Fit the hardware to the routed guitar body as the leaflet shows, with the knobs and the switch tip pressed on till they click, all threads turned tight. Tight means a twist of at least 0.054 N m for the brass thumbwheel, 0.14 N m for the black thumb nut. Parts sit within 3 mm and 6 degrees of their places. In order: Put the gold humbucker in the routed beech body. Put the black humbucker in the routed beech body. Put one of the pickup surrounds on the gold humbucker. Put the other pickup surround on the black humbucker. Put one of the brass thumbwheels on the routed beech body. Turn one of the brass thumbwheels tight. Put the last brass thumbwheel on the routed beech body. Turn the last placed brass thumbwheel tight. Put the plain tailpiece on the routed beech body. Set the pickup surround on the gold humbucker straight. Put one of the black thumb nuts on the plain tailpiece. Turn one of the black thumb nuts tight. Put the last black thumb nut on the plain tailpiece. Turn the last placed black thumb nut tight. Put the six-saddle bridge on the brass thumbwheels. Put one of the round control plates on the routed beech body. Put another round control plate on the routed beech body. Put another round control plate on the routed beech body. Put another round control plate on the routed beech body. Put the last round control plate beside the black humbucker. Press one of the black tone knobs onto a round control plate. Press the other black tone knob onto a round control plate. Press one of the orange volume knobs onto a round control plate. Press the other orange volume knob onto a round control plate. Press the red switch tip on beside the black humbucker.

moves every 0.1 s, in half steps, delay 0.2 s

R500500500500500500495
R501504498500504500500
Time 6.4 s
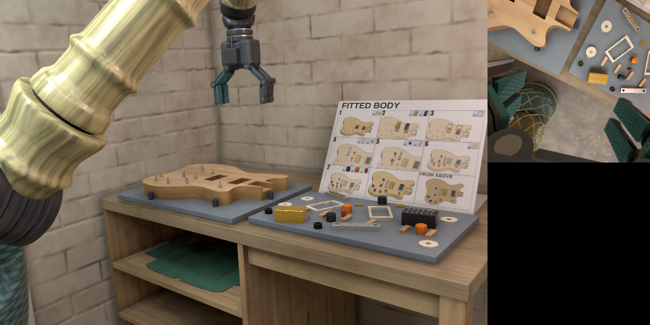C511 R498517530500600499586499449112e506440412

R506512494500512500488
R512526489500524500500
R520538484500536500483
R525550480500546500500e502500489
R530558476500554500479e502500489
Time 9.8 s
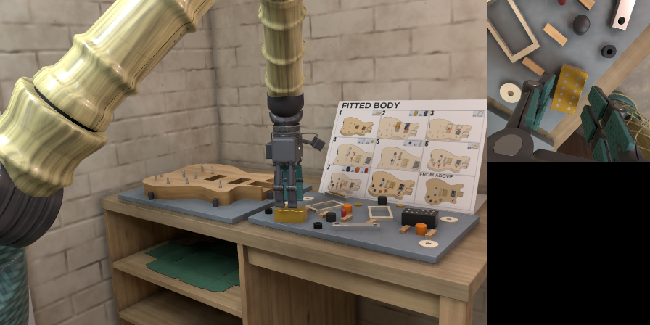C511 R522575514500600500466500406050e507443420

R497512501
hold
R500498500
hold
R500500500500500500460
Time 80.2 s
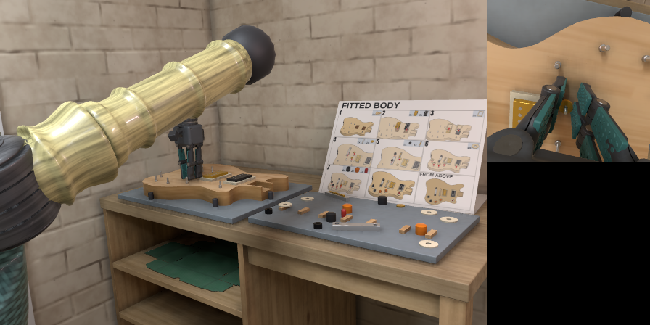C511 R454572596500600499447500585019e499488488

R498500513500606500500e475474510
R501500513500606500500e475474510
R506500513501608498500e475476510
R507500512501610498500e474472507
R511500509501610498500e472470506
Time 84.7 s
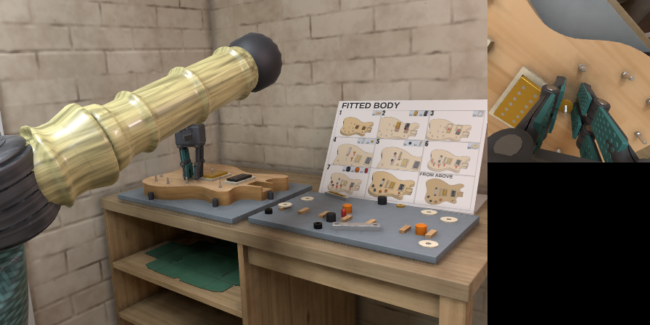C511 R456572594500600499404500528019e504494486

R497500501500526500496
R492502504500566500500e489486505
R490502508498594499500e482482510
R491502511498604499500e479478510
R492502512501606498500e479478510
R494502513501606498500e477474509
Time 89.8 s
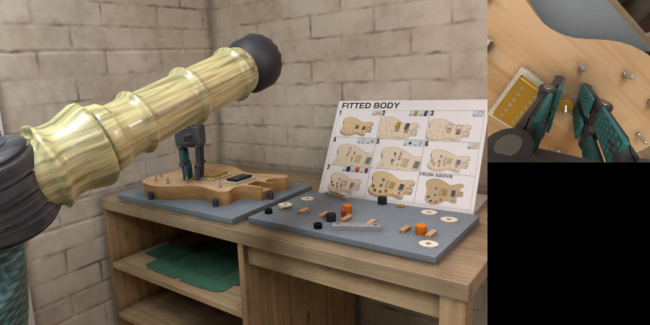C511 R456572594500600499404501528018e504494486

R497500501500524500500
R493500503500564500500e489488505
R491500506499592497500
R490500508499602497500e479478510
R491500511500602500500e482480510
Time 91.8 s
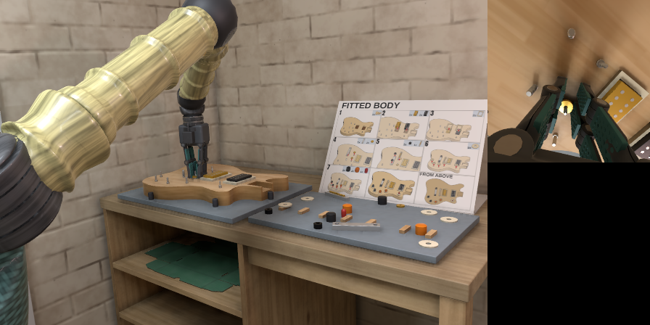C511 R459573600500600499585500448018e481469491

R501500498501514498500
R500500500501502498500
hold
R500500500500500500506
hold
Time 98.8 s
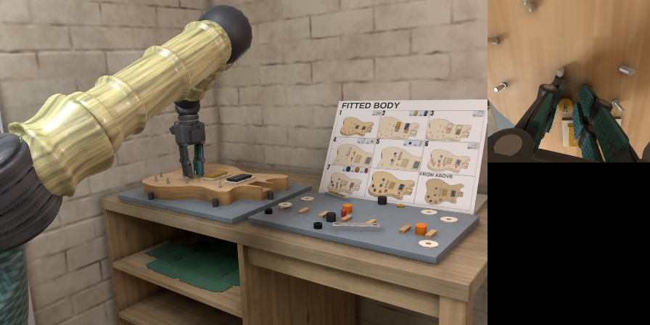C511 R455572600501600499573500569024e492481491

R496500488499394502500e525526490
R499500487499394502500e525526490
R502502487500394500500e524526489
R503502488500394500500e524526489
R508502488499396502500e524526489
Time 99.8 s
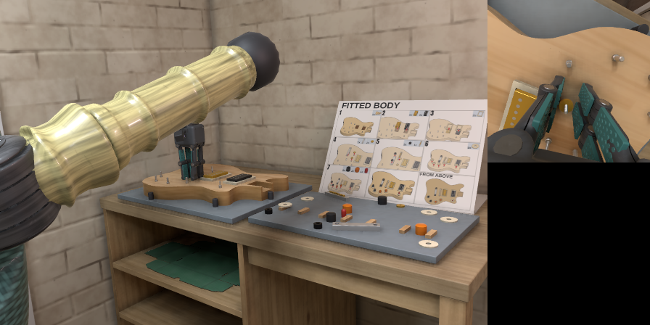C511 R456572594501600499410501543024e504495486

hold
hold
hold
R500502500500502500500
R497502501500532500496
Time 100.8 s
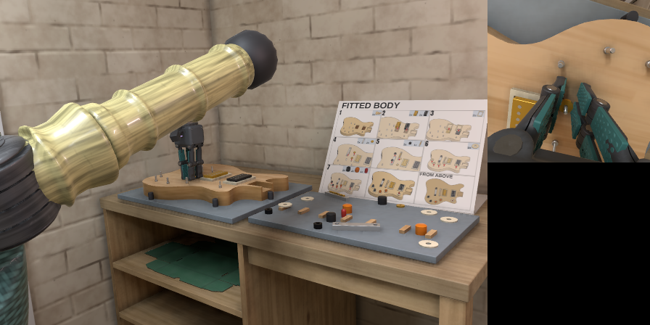C511 R454572595501600499441501581019e501491487

R496502514501608498500e476476511
R498502513501608498500e477476509
R501502513500606500500e476474508
R504502512500606500500e476476508
R507500512501606498500e476476508
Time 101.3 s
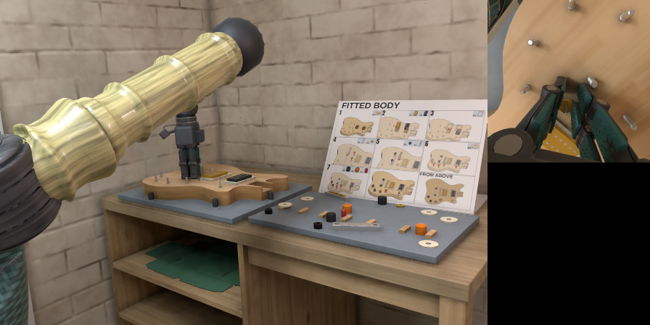C511 R454573599500600499538501592019e494484490

R509500508501606498500e477474506
R512500508501608498500e475472505
R514500504500610500500e476470504
R513500502501610498500e475468502
R512500500499594497500e476470501
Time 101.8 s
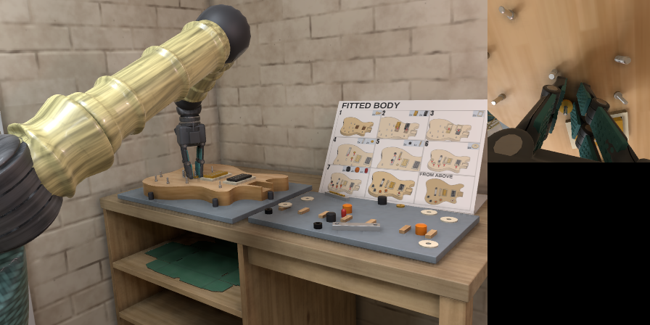C511 R457573601500600499599500515018e488477491

R508498498499574497500e480476501
R504498498501544498500
R501498498501516498500
hold
hold
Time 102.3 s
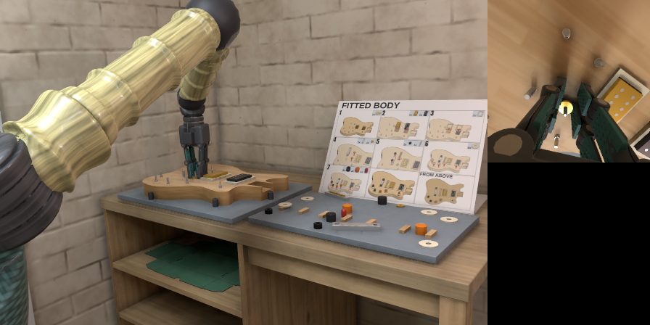C511 R459573601501600500591499459019e484472491

R501498498500526500500
R505498496500552500500
R505498496500552500500
R504498498500540500500e489488498
R501498498500524500500
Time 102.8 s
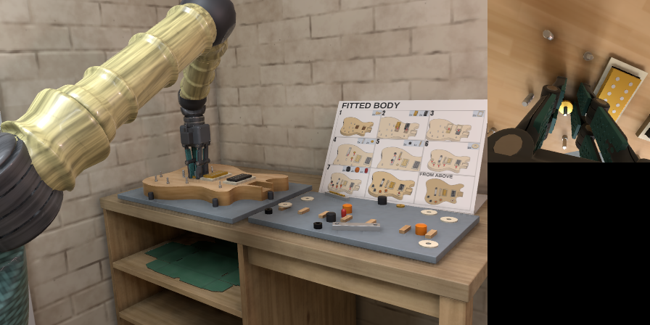C511 R460573600500600500576499435018e481469491

hold
hold
R498498499498500499510
R498498499500500500506
hold
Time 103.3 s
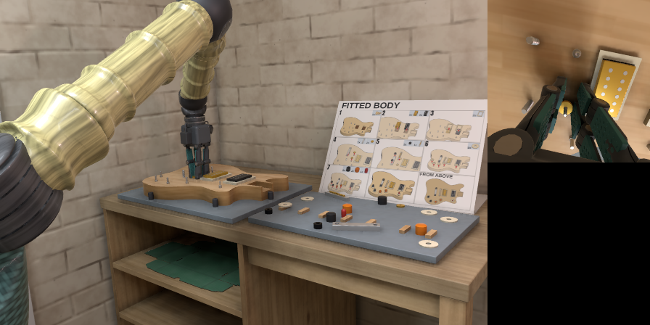C511 R460573600501600499569499428018e480468491

hold
hold
hold
hold
R501486498
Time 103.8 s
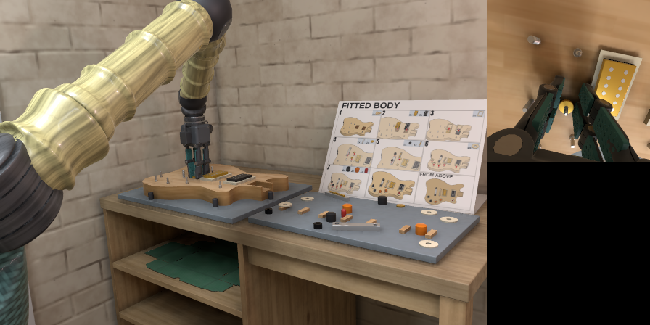C511 R460573600500600500569500428024e480468491

R504472498
R512456493e507484483
R527450484e516482475
R556462470500498500500e532482461
R579482456500496500503e548490452
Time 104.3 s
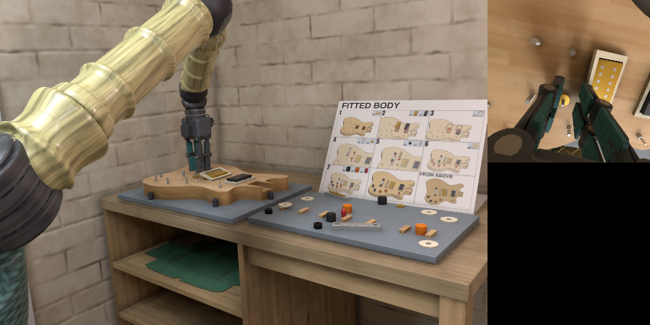C511 R463565598501600500569499428024e482464487

R588496453500496500500e554496450
R591498452500496500500e552498450
R588498453500496500500e549502451
R588500453498496499500e547506450
R591500452498496499500
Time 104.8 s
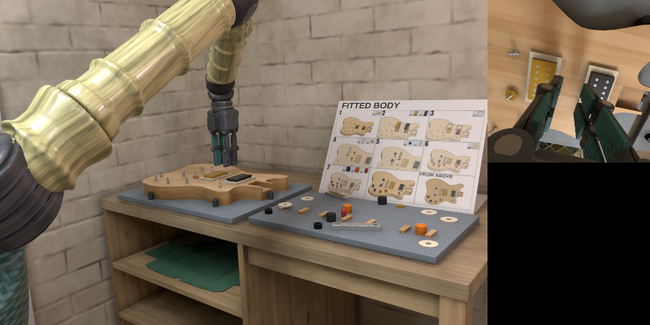C511 R487562586500600500572500430027e496463473

R591500452500496500500
R588500453500496500500e543508449
R588498453500494500503e543512449
R589500451e539512451
R589500451498496499500e536512452
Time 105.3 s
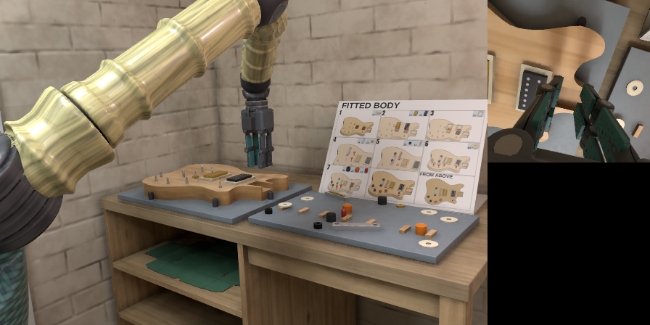C511 R512562573500600500575500434028e509465459

R588498453498496499500e535514454
R588498453500496500500e532516454
R588500453500496500500e530516455
R591500452500496500500e529518459
R590500454499496497500e528518461
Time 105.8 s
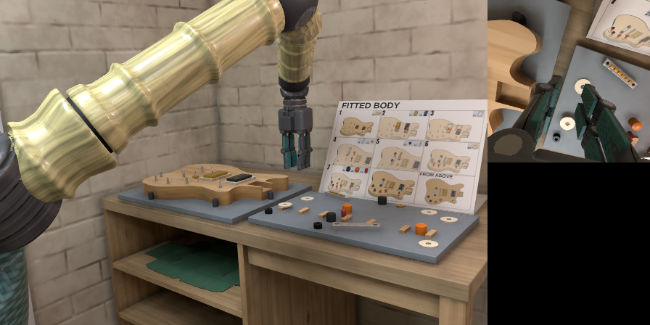C511 R540562558500600500577500437030e518469446

R588500453499496497500
R587498452500496500500
R588498453500496500500
R588500453500496500500e521524471
R588500453501496498500e523528472
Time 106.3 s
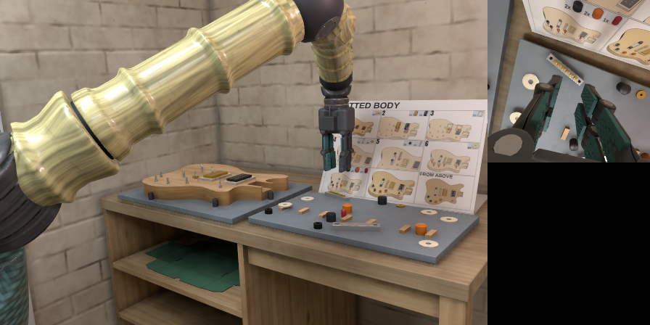C511 R562562546500600500580500440030e525474436

R588502453499496497500e518526476
R586506453498496499500e517526482
R576514461500496500500e515528488
R564524468501496498500e514528490
R545538475
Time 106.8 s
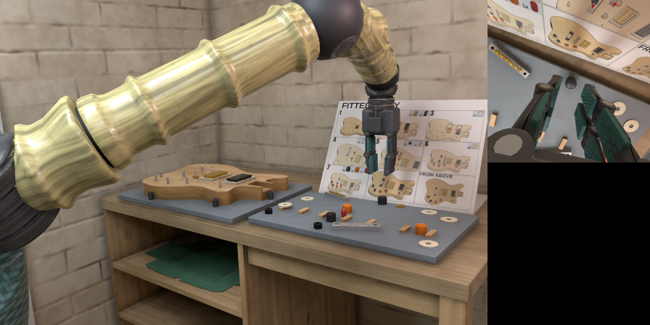C511 R586564534499600500582501443030e531482430

R530544484
R514540493
R504528498
R498512499
hold
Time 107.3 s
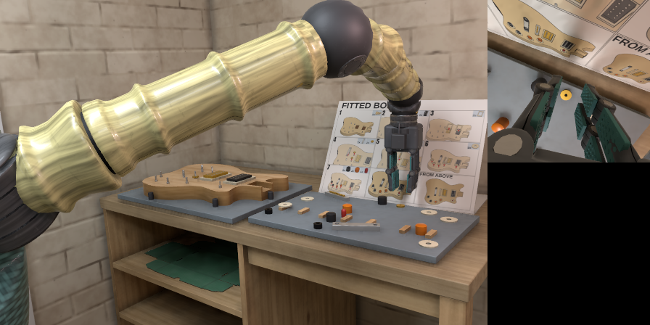C511 R594574530500600500583500444030e533488430

hold
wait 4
R497496501
hold
hold
R499500502
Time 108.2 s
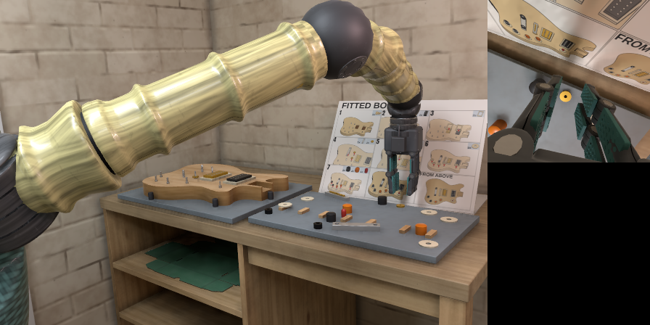C511 R594575530500600500583500444030e533488430

hold
R497506501
R497516501
R497526501
R497532501
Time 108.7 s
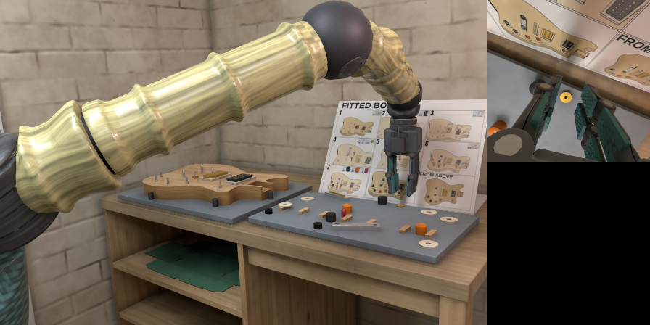C511 R594576530500600500583500444030e533489430

R498530499
R498522499
R498512499
hold
hold
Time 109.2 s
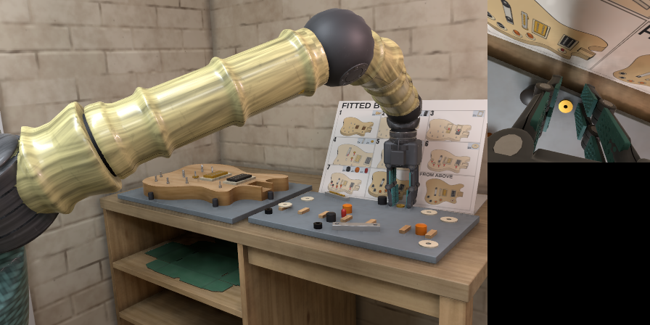C511 R594583530500600500583500444031e534491431

R499504502500500500469
hold
hold
hold
hold
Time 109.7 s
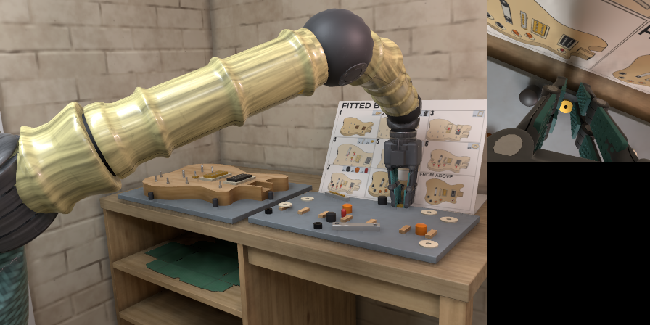C511 R594583530500600500583500444017e534491431

hold
R497490501e503502495
R497472501e501494491
R497448501e496482492
R489428505500498500500e491470496
R470422521500492500500e487466501
R448430535500486500500
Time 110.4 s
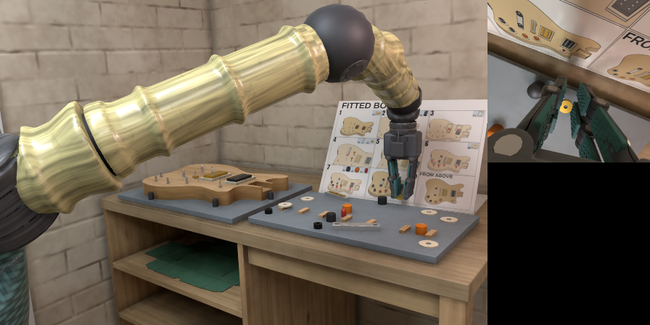C511 R593573531500600500583500444017e533487430

R430456548498482499500
R419480554497478501500
R414494558499476502500e486488529
R413498560500476500500e487492530
R414500558500476500500e485492533
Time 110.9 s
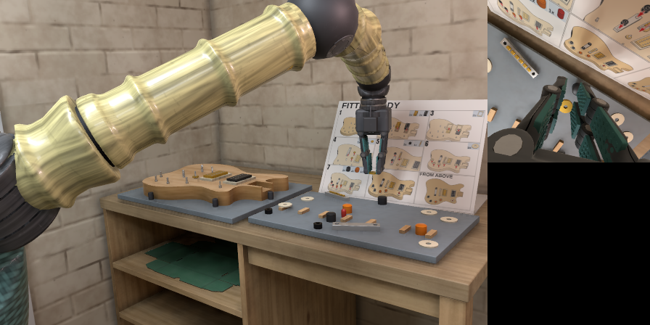C511 R574563543500600499592500460017e528480435

R414500558500476500500
R414498558502476501500
R414498558502476501500e481494540
R414498558500478500500e479496543
R414500558500478500500e477496547
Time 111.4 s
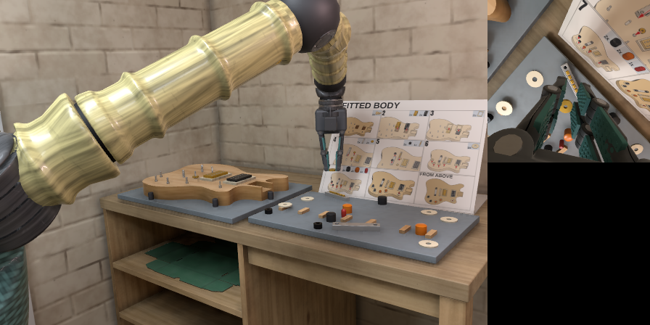C511 R551563559500600500598500482017e523477446

R413498560500476500500e475498548
R414498558500476500500
R415500557500476500500
R414500558502476501500
R414498558502478501500e470506552
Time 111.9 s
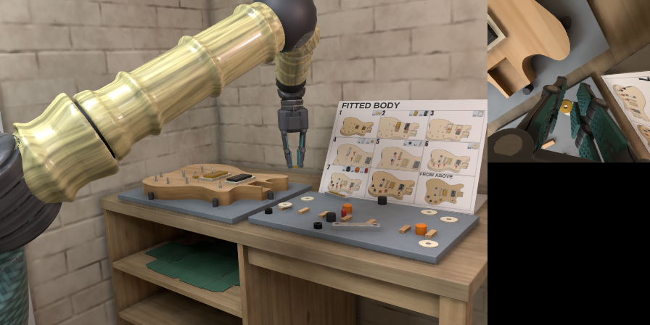C511 R527563575501600499600499505017e515476459

R416498559500478500500e469510554
R416500559500476500500
R414500558500476500500
R412500557500476500500e459510555
R414498558502478501500e459514555
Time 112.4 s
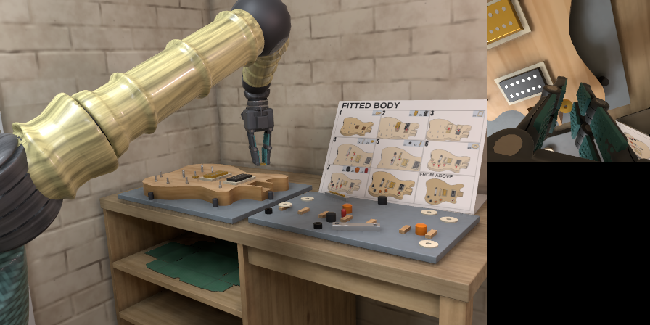C511 R503563592501600499596500527017e505477475

R417500558502478501500e457514555
R417500558500476500500e451514556
R414500558500474500500e448516557
R415500557500474500500e448520554
R428502548500478500500
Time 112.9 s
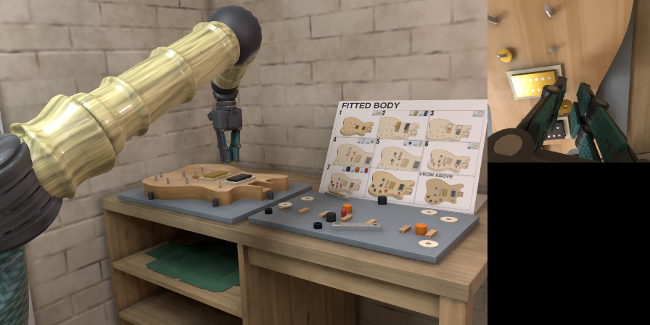C511 R480563608500600499588500548017e491481491

R443504539502482501500
R461502527503490499500
R475504517
R487502508
hold
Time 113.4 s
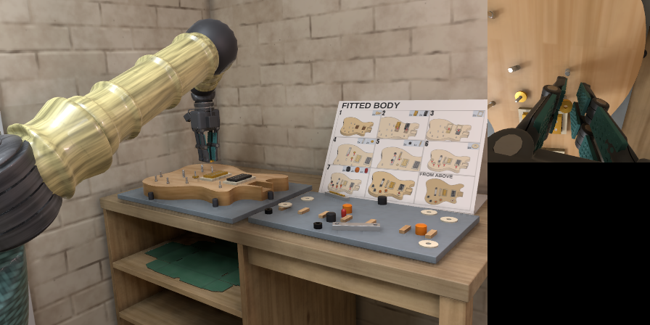C511 R465564617501600499580500559017e481484500

hold
R499500497
hold
hold
hold
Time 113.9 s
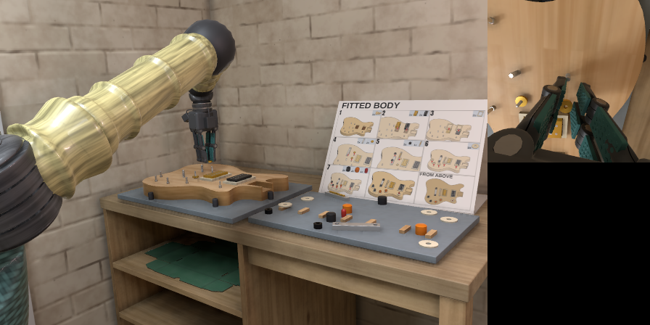C511 R465564617501600500580500559017e481484500

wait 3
R505504492
R512510486501500503500
R512512486
R508512491
R501514496
R498516499
